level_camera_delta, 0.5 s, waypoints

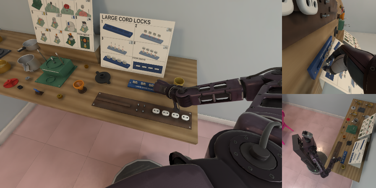R 101 510 411, 15 64 75, -97 -4 23, 5, tips 12 27 105, 13 52 106, 6 37 56, -8 35 50, -18 34 45. Base. Head -22 54. Camera 552, 0 81 58, 100 0 0

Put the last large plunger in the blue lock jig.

R499508500503506500495t500505499i501496499m500500500r500500500l500500499
